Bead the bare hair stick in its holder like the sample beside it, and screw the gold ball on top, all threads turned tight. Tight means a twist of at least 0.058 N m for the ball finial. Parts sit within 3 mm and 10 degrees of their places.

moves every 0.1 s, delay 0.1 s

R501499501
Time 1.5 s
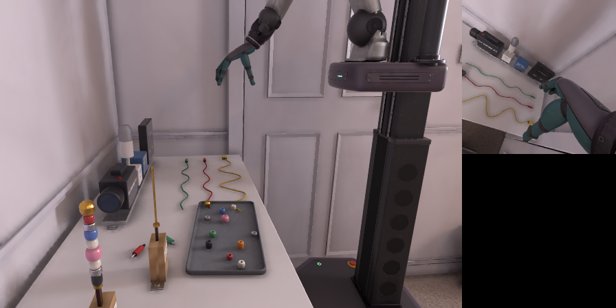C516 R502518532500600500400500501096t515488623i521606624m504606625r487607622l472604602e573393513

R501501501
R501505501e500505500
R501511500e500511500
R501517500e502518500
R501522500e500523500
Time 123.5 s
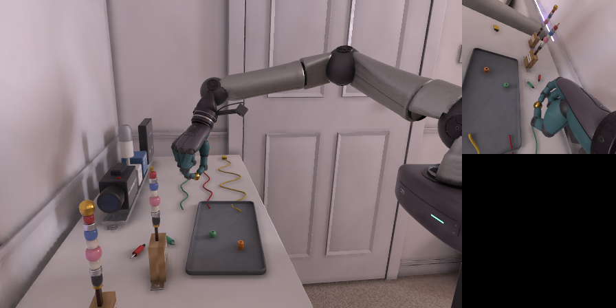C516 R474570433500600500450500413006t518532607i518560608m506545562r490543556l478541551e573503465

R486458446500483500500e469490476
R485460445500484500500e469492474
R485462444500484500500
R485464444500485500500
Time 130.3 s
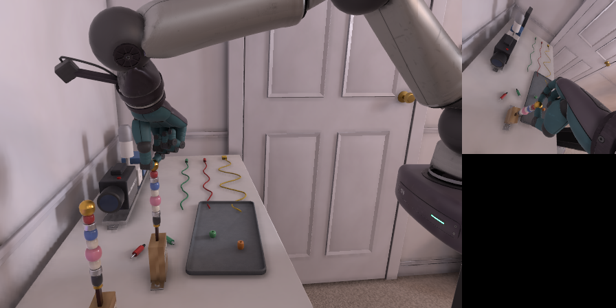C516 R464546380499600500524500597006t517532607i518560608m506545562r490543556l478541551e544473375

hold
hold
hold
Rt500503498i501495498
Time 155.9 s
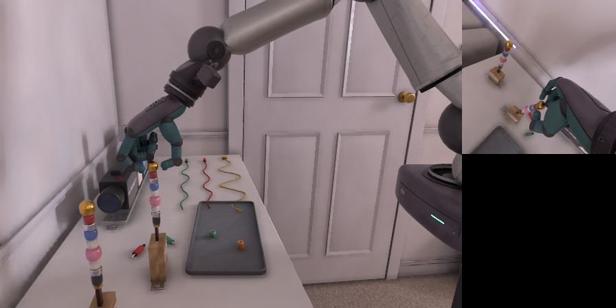C516 R463548379501600502408502460015t517526606i517568608m507543574r490540566l478539560e564459418

R499496502498434500500
R499497502498433500500
R500498501498432499500
R501500499498433499500t500502500i500497500
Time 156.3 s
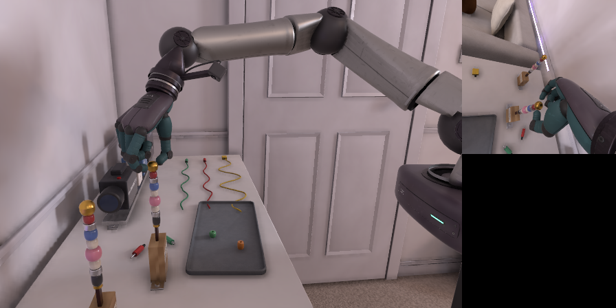C516 R463547380499600502462501407015t517526606i517568608m507543574r490540566l478539560e553484440

R502501499499448498500t500505500i501495500
R502501500499470498500i501495500
Ri501495500
R502499501500498499500t500502500i500496500
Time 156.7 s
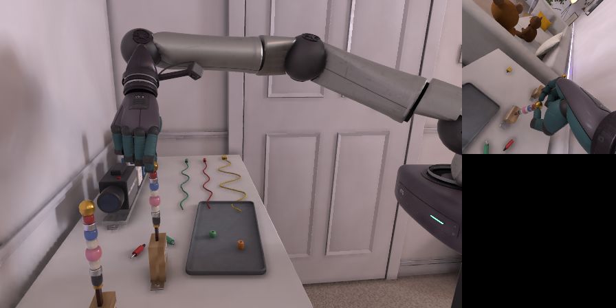C516 R463547379500600500517500401008t517530607i518563608m507543574r490540566l478539560e539498432

R502499500500501500500i500499500
R501500500t500502498i500496497m500500499r500500499
R501500501500506500500t501508495i502491494m500500497r500500497l501500498
R501499501500513500500t502512493i503487492
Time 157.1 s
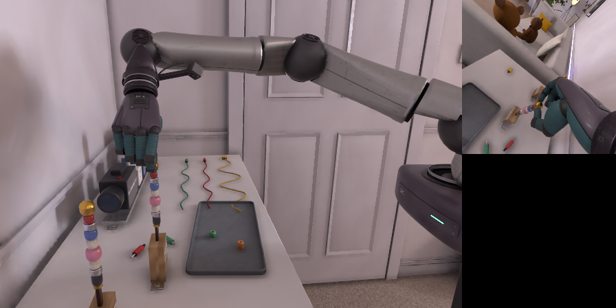C516 R463547379500600500517500401006t517531606i518561607m507543574r490540566l478539560e539498431

R501499501500528500500t501510495i502489494m500500497r500500497l501501497e521486523
R501499502500545500500t501512495i502487494m500500497r500500497
R501499502500558500500t501511495m500500497l501500497
R501499502500565501500t501510495i502488495m500500497r500500497l500500498
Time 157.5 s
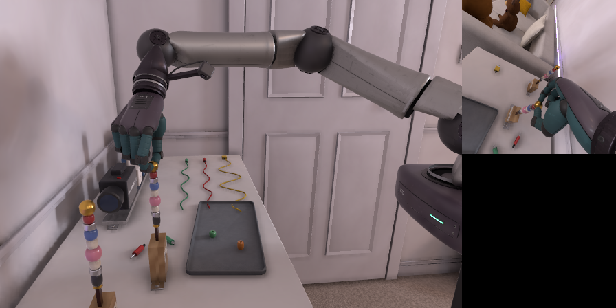C516 R463547380500600501480501402005t518532606i518561608m507543570r490540562l479540556e545494437

R502500502500566501500t501509495i502489495m500500497l500500498
R503501501500566501500t500508496i501490496m500500497r500501497l500500498
R503502502500563501500t500507496i501491496m500500497l500501498
R503502502500559501500t500506496i500492496m500500497r500501498l500501498e523441417
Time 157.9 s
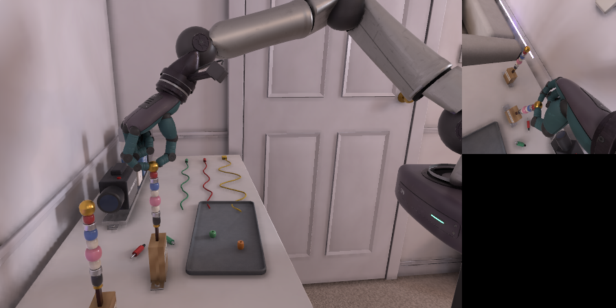C516 R463547380501600501412501452005t517532606i518561608m507543566r490541558l479540553e562465427

R502501502500556501500t501505497m500501498r500501498
R502500502500556501500m500501498l500501498
R502499501500556501500m500501499e505485422
R502498501501560501500t500505498m500501499r499501499l500501499
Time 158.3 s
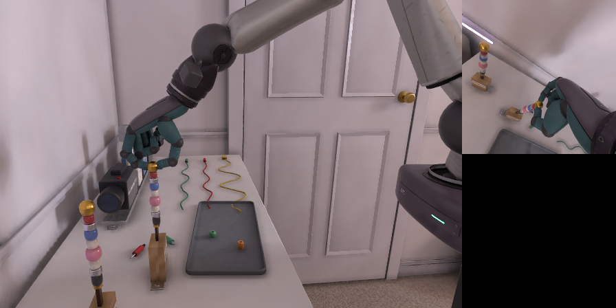C516 R464548380501600499401502517005t518532605i518561608m507544563r490542557l478541551e566453399

R502498501501563501500
R502498500502566501500r499501499e478516451
R502498500502568501500
R502499499502568500500
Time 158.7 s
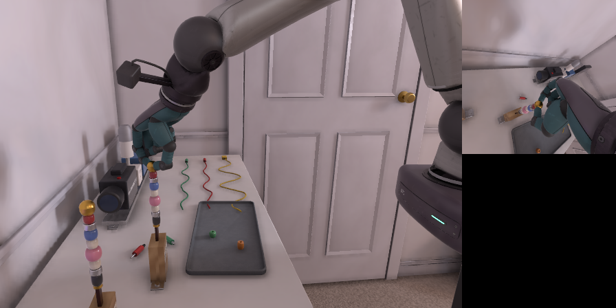C516 R464547380500600499432501574006t518532606i518561608m507545563r490543556l478542551e563455385

R502499499501568500500
R502499498501568500500
R502499498501567500500t500504498
R502499498501552499500i501493497
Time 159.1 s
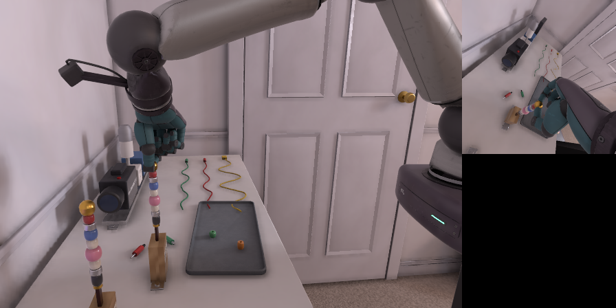C516 R464547380499600499507501600006t518532606i518561608m507545563r489543556l478542551e550467373

R502499498500530499500
hold
R502499500t499504498
hold
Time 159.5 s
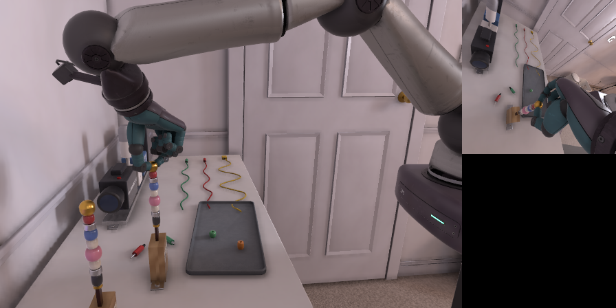C516 R464547379500600500542500591006t518532606i518561608m507545563r489543556l478542551e541479371

Rt499503498i501494497
Rt500501499i501497499
Rt500499500i500501500
Rt501497501i500503500
R501500501500499500500t500495501i499504500
R502500501500494500500t500494500i499506499m500499504r500498502l500499501e503495503
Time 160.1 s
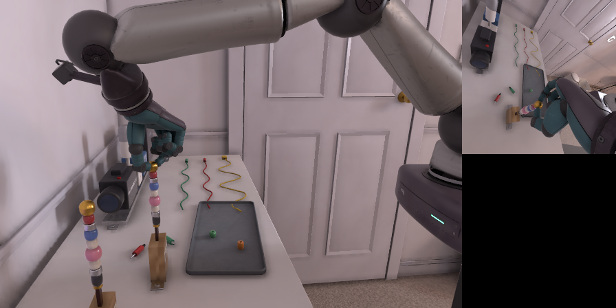C516 R464547379500600500542500591009t518530607i518563608m507545563r489543556l478542551e540479371

R502499501500486500500t499496500m500499506r500498506l501498505
R502498502500471500500t499499499r500500505l500499504
R501498503500455500500m500500506r500499504l501498504
R501499503500443500500m500500506r500500502l501499504
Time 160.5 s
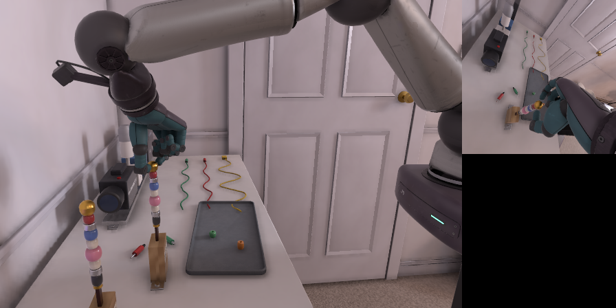C516 R464547380500600500522500598015t517526607i517568607m507544568r490541561l478540555e543475372

R501499503500436500500i500499500r500500502l501499504e541455523
R501499502500433500500r500500502
R500499502500432501500r500500502
R500499501500433501500r500500502l500500501
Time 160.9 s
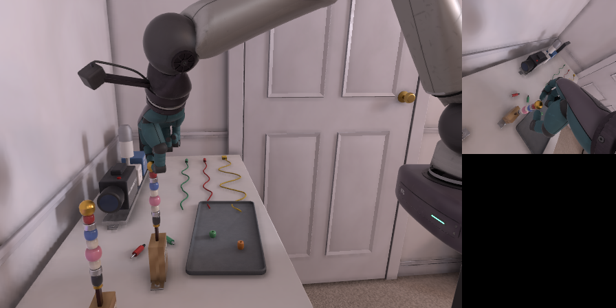C516 R464547380501600500449500586015t517526606i517567607m507544574r490541563l479539559e557460378

R500499501500435501500r500500502
R500499501500438500500
R499499502499441500500e505501565
R498499502499444501500
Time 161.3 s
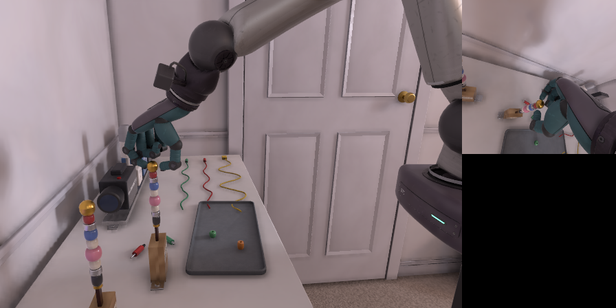C516 R464548380502600501403501526014t517526606i517567607m507544574r490541565l478539560e566453391

R498499502499445501500
R499498501498445501500
R499497501498441500500e478560593
R498495502498437500500
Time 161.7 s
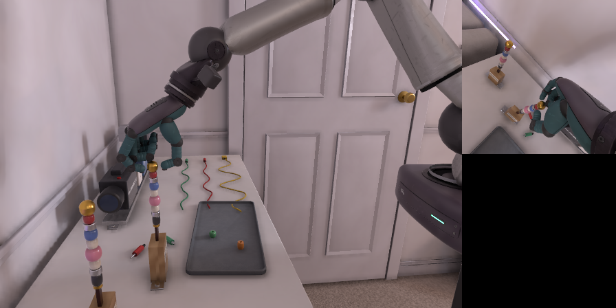C516 R464548379501600502408502460014t517526606i517567607m507544574r490541566l478539560e564459418

R498495502498434500500
R499497502498433500500
R500499501498433499500
R501500500498433499500t500502500i500498500
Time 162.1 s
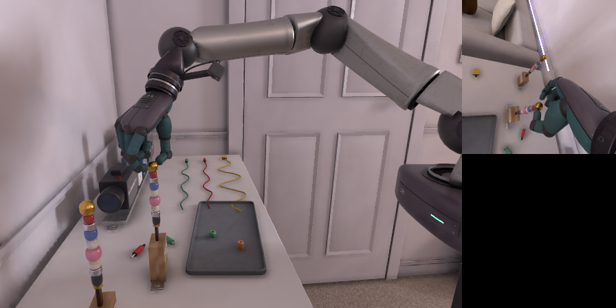C516 R463547380499600502463501407014t517526606i517567607m507544574r490541566l478539560e553483439

R502501500499449499500t500505500i500495500
R502501500499471499500
R503500501i500495500
R502499501i500496500
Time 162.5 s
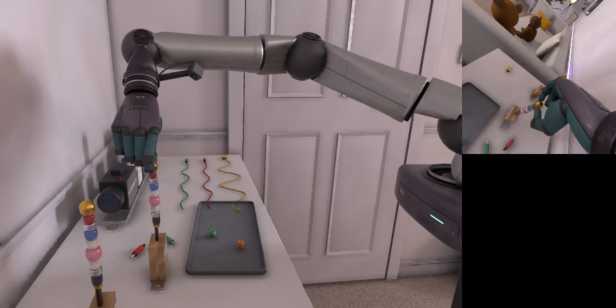C516 R463547379499600500516500401008t517530606i518563608m507544574r490541566l478539560e540498432

Rt500502500i500499500
Rt501502499i501496498
R501500500500506500500t501508496i502491495m500500497r500500497l501501498
R501500500500513500500t502512493i503487492e508497512
